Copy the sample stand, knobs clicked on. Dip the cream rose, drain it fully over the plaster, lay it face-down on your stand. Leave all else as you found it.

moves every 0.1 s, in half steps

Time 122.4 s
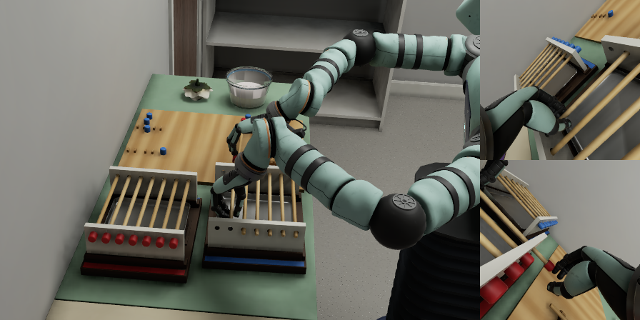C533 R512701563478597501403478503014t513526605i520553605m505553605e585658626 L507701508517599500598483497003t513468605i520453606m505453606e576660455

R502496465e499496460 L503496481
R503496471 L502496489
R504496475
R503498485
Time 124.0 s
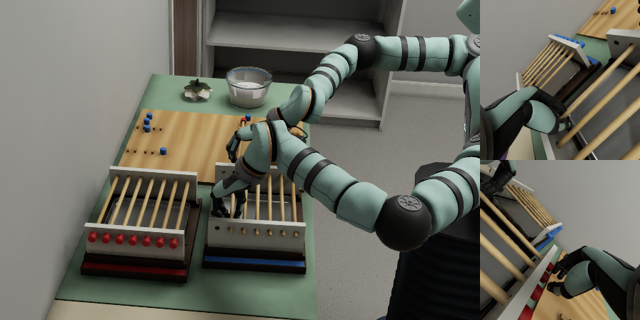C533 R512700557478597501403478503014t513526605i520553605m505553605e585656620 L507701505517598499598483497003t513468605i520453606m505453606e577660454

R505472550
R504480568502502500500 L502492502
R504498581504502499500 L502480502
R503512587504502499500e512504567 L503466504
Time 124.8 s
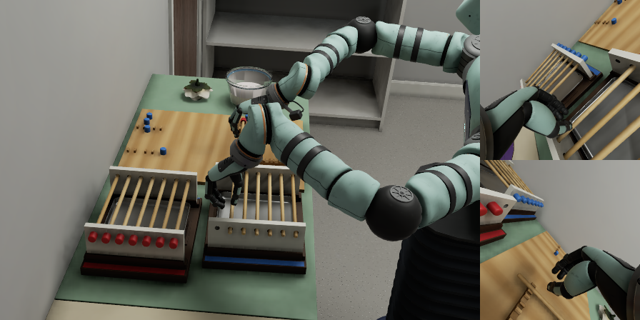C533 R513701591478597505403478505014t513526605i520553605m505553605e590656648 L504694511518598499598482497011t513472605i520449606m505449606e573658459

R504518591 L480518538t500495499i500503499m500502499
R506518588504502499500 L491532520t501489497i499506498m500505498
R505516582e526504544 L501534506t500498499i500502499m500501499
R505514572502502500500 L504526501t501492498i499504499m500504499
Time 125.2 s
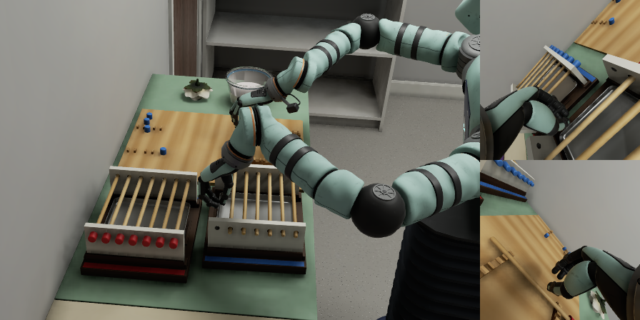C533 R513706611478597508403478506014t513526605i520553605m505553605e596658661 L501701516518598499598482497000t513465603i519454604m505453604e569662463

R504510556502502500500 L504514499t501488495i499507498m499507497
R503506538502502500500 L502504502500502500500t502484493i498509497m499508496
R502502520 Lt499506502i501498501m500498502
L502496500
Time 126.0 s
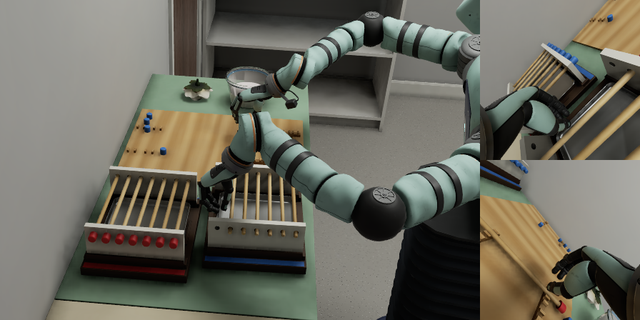C533 R513708620478597509403478507014t513526605i520553605m505553605e600659665 L501703516517598499598483496002t512468604i520453605m505453606e570663463

hold
R502510500
R502524500
R502528500
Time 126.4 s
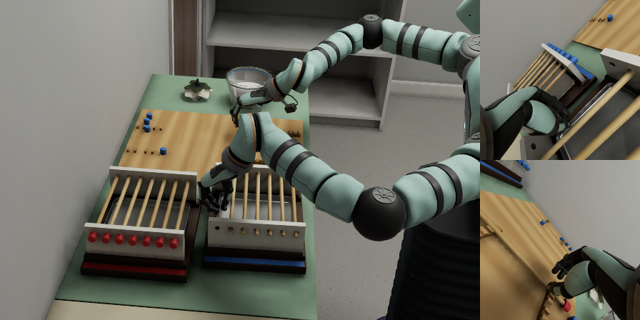C533 R513712620479597509403478507014t513526605i520553605m505553605e600660665 L501703516517598499598482496002t512468604i520453605m505453606e570663463

R502528500
R502520500500498502500
R504510501
R504502501500500500500
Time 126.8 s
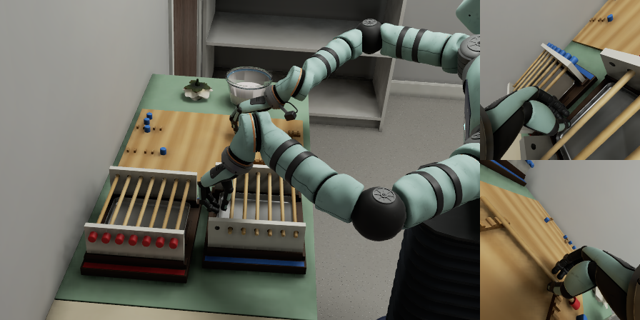C533 R513717619478597509403477506014t513526605i520553605m505553605e600664665 L501703516517598499598482496002t512468604i520453605m505453606e570663463

hold
hold
R502498500
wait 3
Rt500506500i500495500m500495500
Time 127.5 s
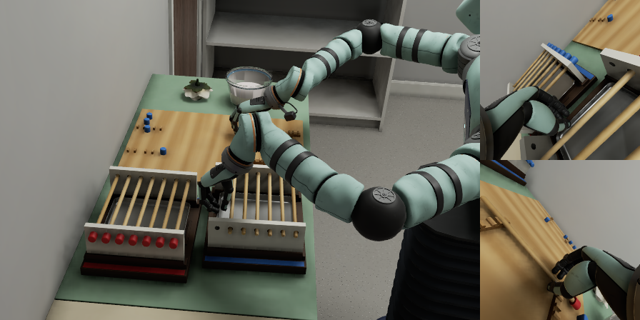C533 R513717619478597509403477506014t513526605i520553605m505553605e599664664 L501703516517598499598482496002t512468604i520453605m505453606e570663463

hold
Rt500506500i500495500m500495500
Rt500506500i500494500m500495500
Rt500503499i499499499m500499499
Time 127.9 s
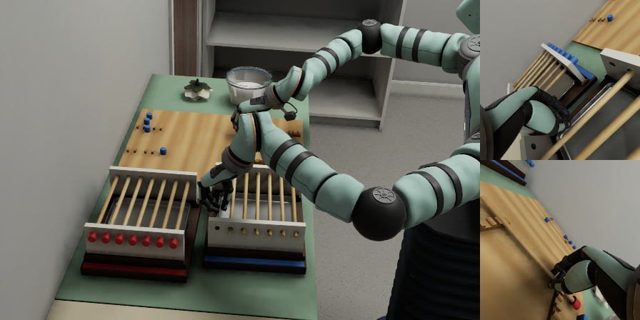C533 R513717619478597509403477506005t513530606i521548606m505548606e599664664 L501703516517598499598483496002t512468604i520453605m505453606e570663463

Rt501507497i499497498m500497498
Rt501510496i499497498m500497498
hold
Ri499496499m500496498
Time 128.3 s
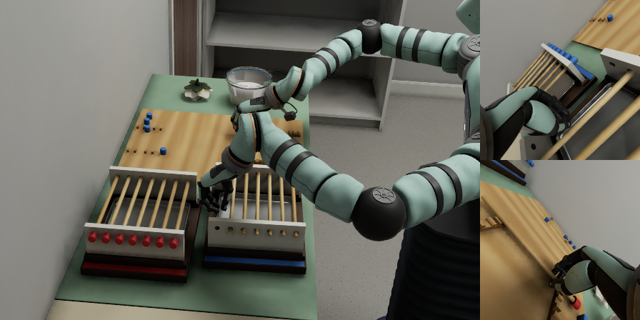C533 R513717619478597509403477506004t513532604i520548605m505548605e599664664 L501703516518598499598482496002t512468604i520453605m505453606e570663463

hold
hold
R502478500
R499458492
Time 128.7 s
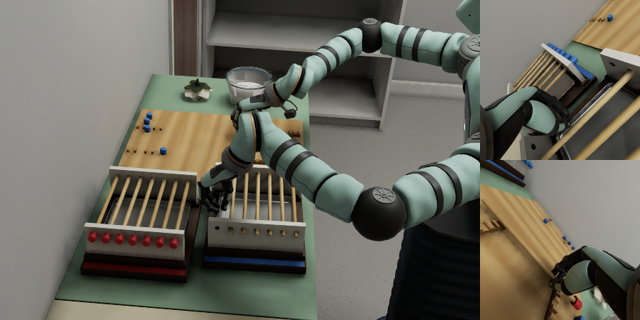C533 R513714619478597509403477506004t513532604i520548605m506548605e599663664 L501703516518598499598482496002t512468604i520453605m505453606e570663463

R491452473e482474477
R481454451500498500500e470476459
R472456436500496500500e465484443
R469458428500496500500e464486433
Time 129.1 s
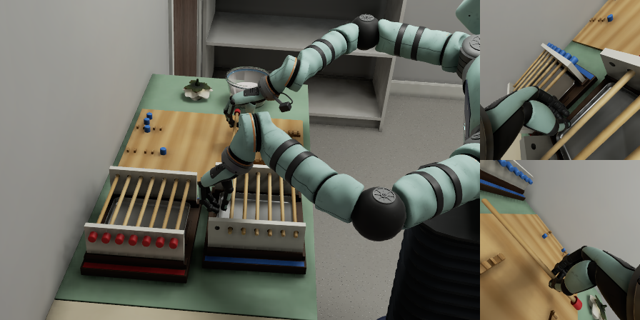C533 R507704607478597509403478504004t513532604i520548605m506548605e594658657 L501703516517598499598483496002t512468604i520453605m505453606e569663463

R471462430
R479470439500498502500
R489480451
R498490464
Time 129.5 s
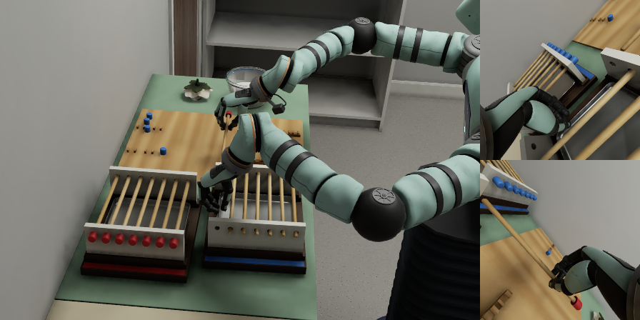C533 R503699594478597509403477503004t513532604i520548605m506548605e589656644 L501703516518598499598482496002t512468604i520453605m505453606e569663463

R503496481
R503496495
hold
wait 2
R506498499498498500500
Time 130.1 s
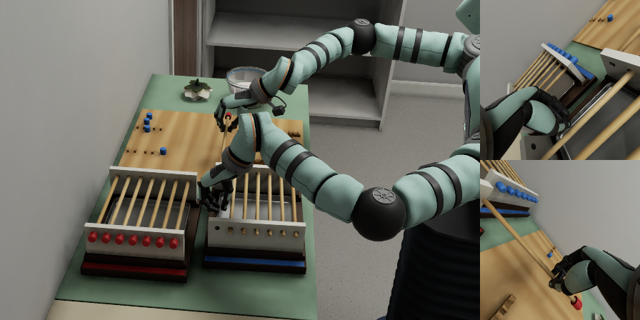C533 R503699593478597509403477503004t513532604i520548605m506548605e588656642 L501703516517598499598482496002t512468604i520453605m505453606e569663463

R506498499496496501500
R506498501494496501500
R506500501
R504498499498498500500
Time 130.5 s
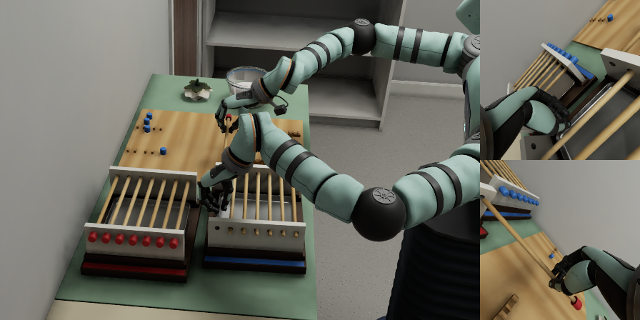C533 R503700592477597505403477502004t513532604i520548605m506548605e588656644 L501703516517598499598482496002t512468604i520453605m505453606e569663463

R504496499
hold
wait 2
R504498501
R504498497
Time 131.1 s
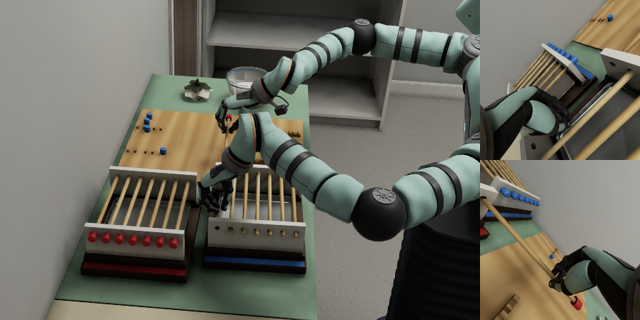C533 R504700592477597505403477501004t513532604i520548605m506548605e589657644 L501703516517598499598482496002t512468604i520453605m505453606e569663463

R503498493
R503496493
R503496495
hold
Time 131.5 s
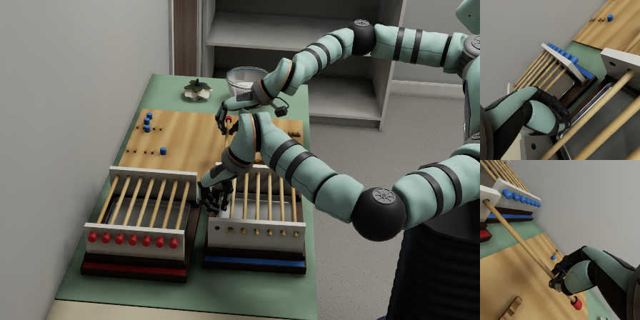C533 R504700590477597505403477501004t513532604i520548605m506548605e588657643 L501703516517598499598482496002t512468604i520453605m505453606e569663463

hold
R502496502
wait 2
R503496483
R501496463
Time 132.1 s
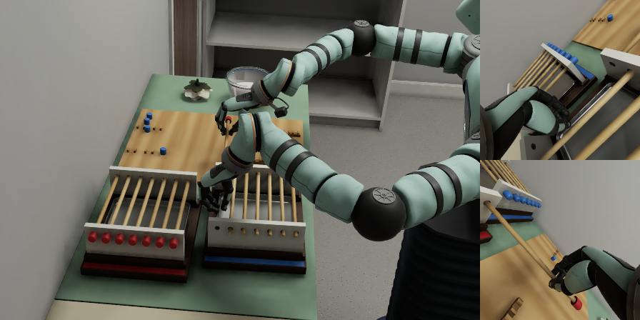C533 R503700589477597505403477501004t513532604i520548605m506548605e588657641 L501703516517598499598482496002t512468604i520453605m505453606e570663463

R501498441
R501498425e486500431
R500496419e488498421
R501496416e491502414 L504494501
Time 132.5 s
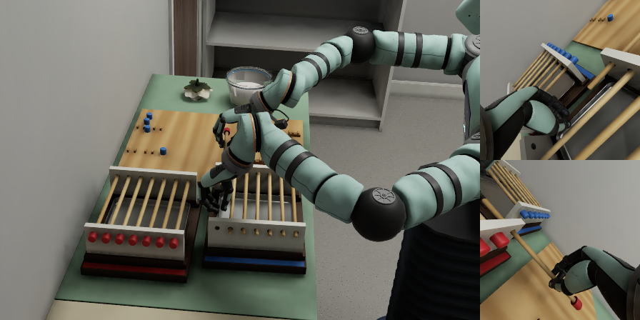C533 R503700573477597505403477501004t513532604i520548605m506548605e585657628 L501703516518598499598482496002t512468604i520453605m505453606e569663463

R502496418
R501496429
R502494445
R503496463
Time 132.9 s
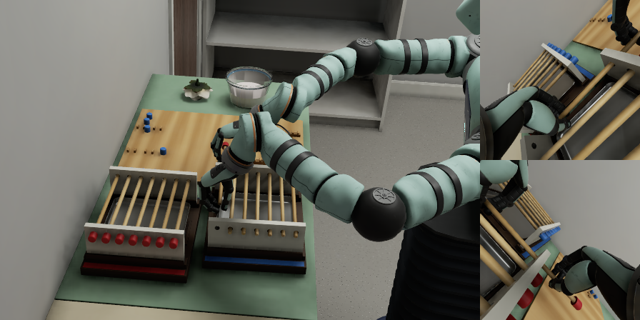C533 R502700557477597505403477501004t513532604i520548605m506548605e585657611 L501703516517598499598482496002t512468604i520453605m505453606e569663463

R503498483 L503494504
R504494497t500506498i500497499m500498499 L503490504
R505480505t500502500i500499500m500499500 L502490502
R504470513t500499500i500501500m500501500 L502490502
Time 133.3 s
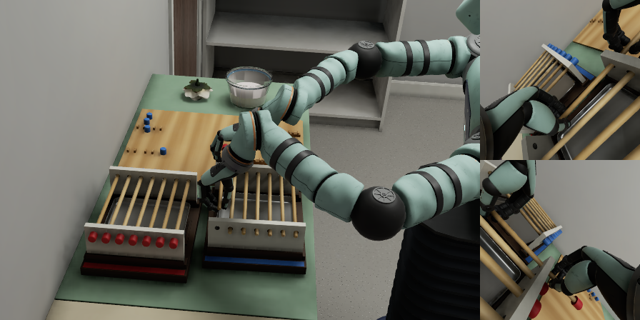C533 R502699555477597505403477501004t513531605i520548605m506548605e585657609 L501702516518598499598482496003t512468604i520453605m505453606e569663463

R506474533498502500500t500499500i500502500
R508484553496502499500t500494500i500505500m500505500
R507492572496502499500
R509496582496502499500e502496579
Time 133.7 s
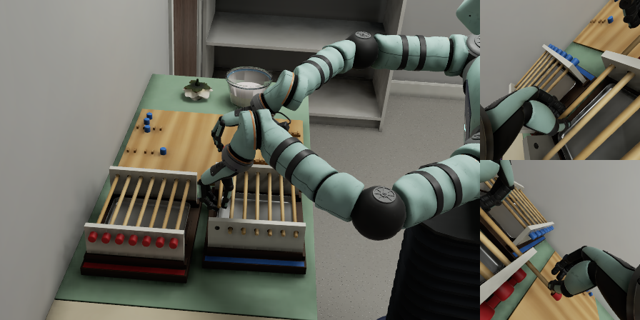C533 R503695565477597503403477503011t513528605i520552605m506551605e585655621 L501702516517598499598482496003t512468604i520453605m505453606e569663463

R511504571496500499500e507500570
R514512552496500501500e507508552
R516520532
R515522516 L504496499
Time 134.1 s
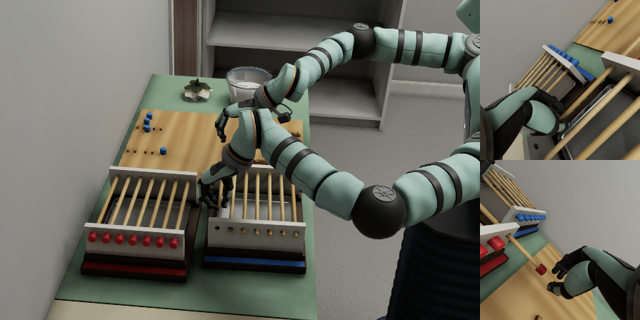C533 R505698577477597501403477504014t513526605i520553605m506553605e586656634 L501701516517598499598483496003t512468604i520453605m505453606e569662463

R509514506
hold
hold
hold
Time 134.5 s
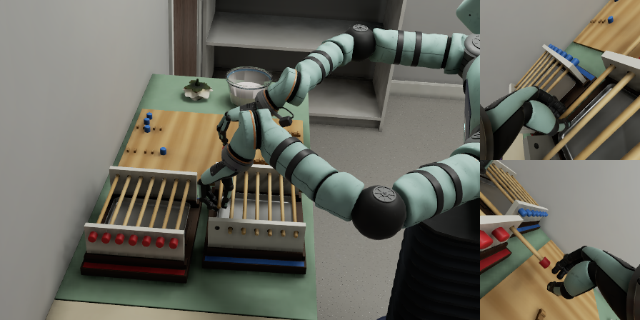C533 R506701578477597501403477504014t513526605i520553605m506553605e586657635 L501701516518598499598482496003t512468604i520453605m505453606e569662463

R502498487 L503496491
R501498473 L503496481
R503496461 L502496475
R503496451500500500500 L502496475
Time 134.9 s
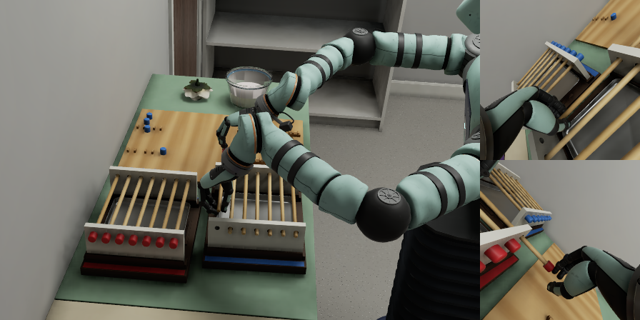C533 R506701571477597501403477504014t513526605i520553605m506553605e585658630 L501701512518598499598482496003t512468604i520453605m505453606e571662461

R501496449 L504496477
R502496453500500500500 L502496477
R503496461 L502496479
R502496465 L503496481
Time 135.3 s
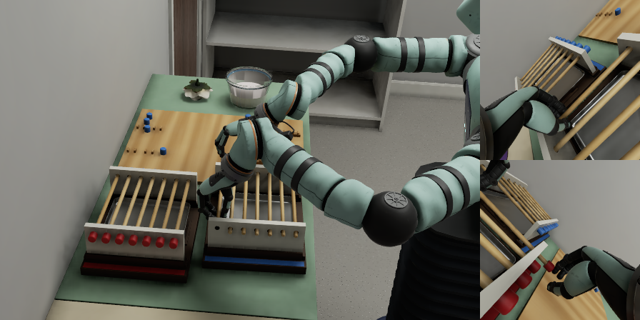C533 R505701560478598501403478504014t513526605i520553605m506553605e585658620 L501701507518598499598482496003t512468604i520453605m505453606e573662459

R503496469
R504496475
R504496487 L502496502
R504496497
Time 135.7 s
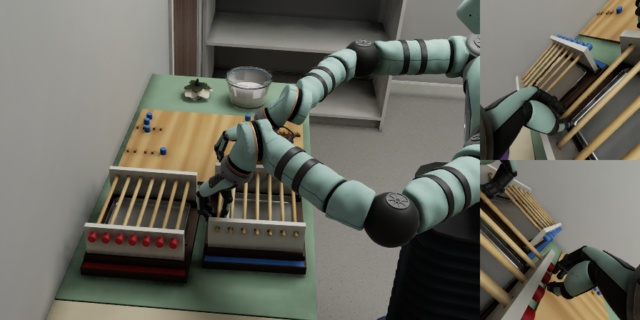C533 R505701556478597501403478504014t513526605i520553605m506553605e585658614 L500701506518598499598482496003t512468604i520453605m505453606e573661458

hold
hold
R504484513 Lt500504500i500496500m500496500
R505472528 L500496500
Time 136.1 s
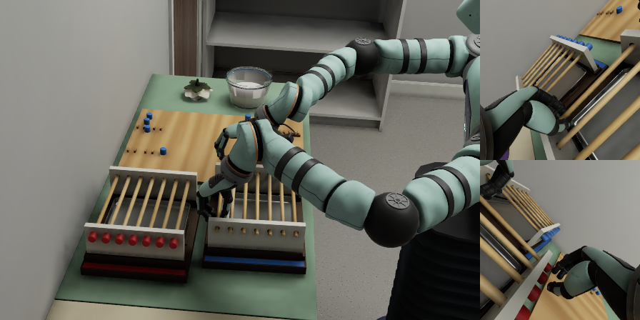C533 R505699557477597501403477504014t513526605i520553605m506553605e585658615 L500701506518598499598482496006t512470604i520452605m505451605e574662458

R503468528e498480521
R504470522 L503494504
R504478513 L504482501
L504468501
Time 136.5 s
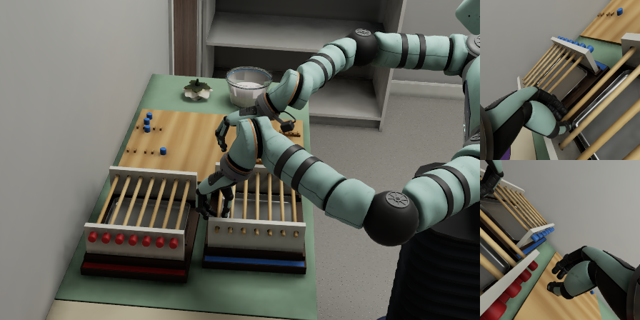C533 R505694561478597501403478504014t513526605i520553605m506553605e584654620 L500699506517598499598483496010t512472604i520449605m505449606e573661458

L504460501
L502456502
L502462502
L502470502
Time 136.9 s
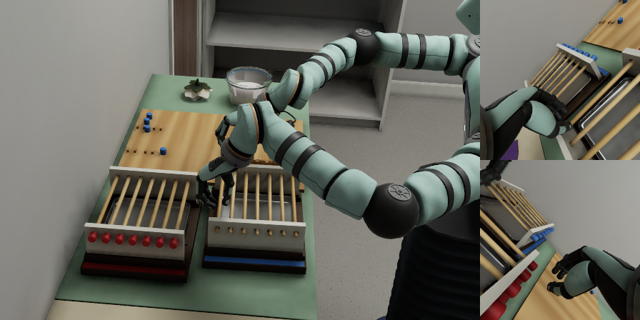C533 R505694561478597501403478504014t513526605i520553605m506553605e584654620 L500691506517598499598483496011t512472604i520449605m505449606e573658459

L502482502
hold
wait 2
Lt500501501i500498501m500500499
Lt500509502i499488503m499507494
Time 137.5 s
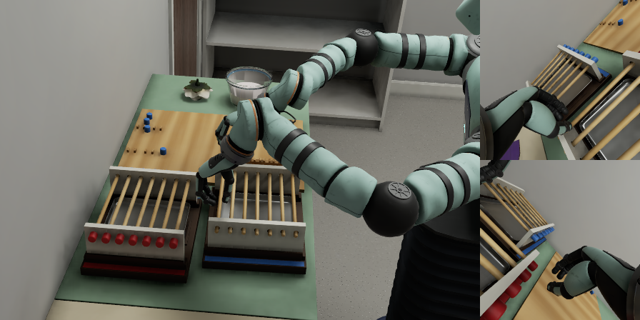C533 R505694561478597501403478504014t513526605i520553605m506553605e584654620 L500690506517598499598482496012t512473605i520448606m505449605e573657459

Lt500522502i497475502m499515479
Lt501532499i495468498m500513468
Lt500531497i495473496m501506467
Li495484496m501501479
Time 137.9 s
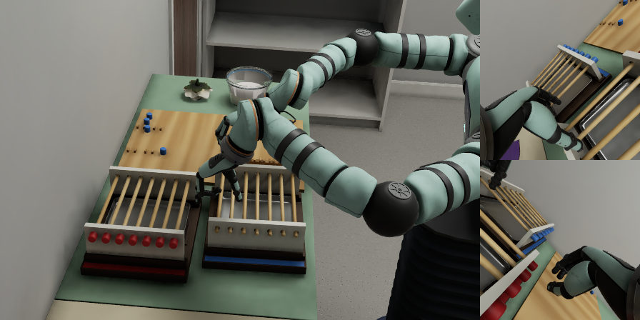C533 R505694561478597501403478504014t513526605i520553605m506553605e584654620 L500690506518598499598482496053t513504605i515415605m505463570e573657459

Lt500510498m501501490
Lm500501495
Lm500500497
R500490510 L507490507t500495501i499505501
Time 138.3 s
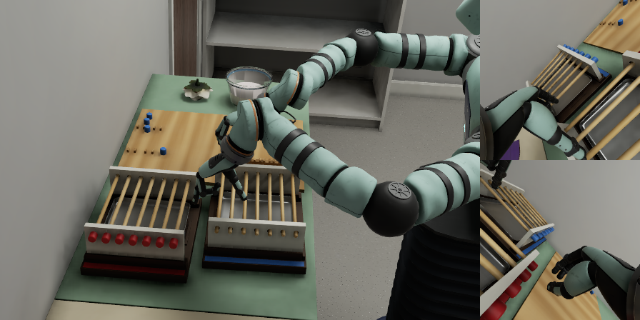C533 R505694561478597501403478504014t513526605i520553605m506553605e584654620 L500690506518598499598482496060t513510603i513411604m505464563e573657459

R492480526 L516480520500502502500t500489501i500511501
R482472544 L527468536501504504500t500485501i500511501
R475464563 L538458552501506504500t500487500i500512500
R469464577 L546460563501508504500t500489500i500512500
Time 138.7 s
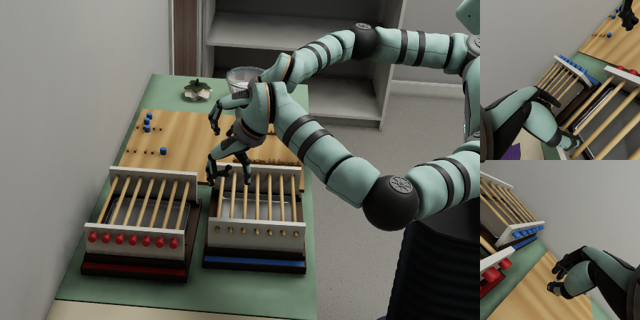C533 R500688572478597501403478504014t513526605i520553605m506553605e585652625 L506683515515599499599485493038t513495605i513426605m505464563e572654459

R468472579 L554468572501510504500t500488500i500512500
R471480566 L556482575501510506500t500487500i500512500
R480484548 L556496575501510506500t500489500i500510500
R489490530 L556506575503510506500t500497500i500504500m500500499
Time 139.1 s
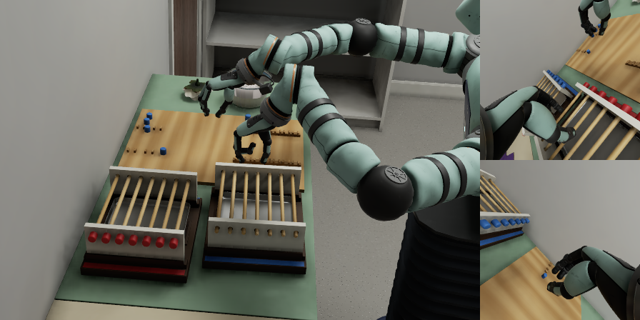C533 R494684585478597501403478504014t513526605i520553605m506553605e585651630 L518681531510600499598490485018t513482605i513439605m505464563e570652462

R498494513 L556512575503510506500t500502500i500501500
L556520575501510504500t500498500i500502500
L554526574501510504500t501493499i501508499
L552532572503510504500t500498500i500502500m500500501
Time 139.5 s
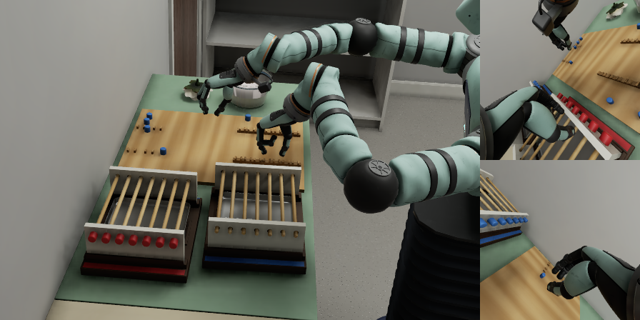C533 R493684586478597501403478504014t513526605i520553605m506553605e586651631 L530687548506600499597494477013t513479604i513443605m505464562e566653469

L551538568503510504500t500495499i500505499m500500501e477532543
L548546564501508506500t499501500i499498500e478540547
L545556559501508506500
L540558554501508504500
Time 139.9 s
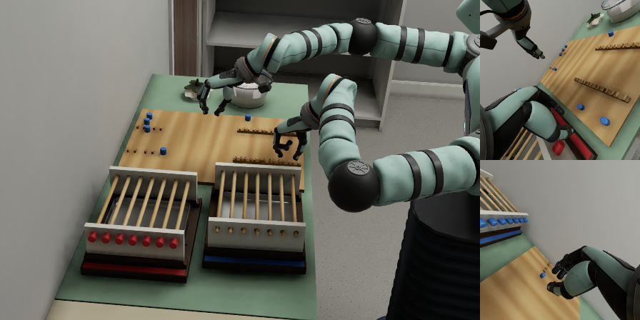C533 R493684586478597501403478504014t513526605i520553605m506553605e586651631 L540699562502600499596498471013t512479604i513443605m505464563e561661479

L537558546500506502500t500501500
L529548537502504502500
L521534527502504502500
L515520514500502502500
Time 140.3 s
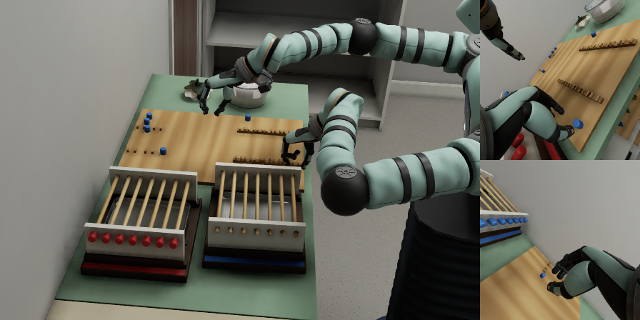C533 R493684586478597501403478504014t513526605i520553605m506553605e586651631 L545709569500600500595500468014t512480604i513442605m505464563e559668486

L507506505
L502498502
hold
hold
L502512500
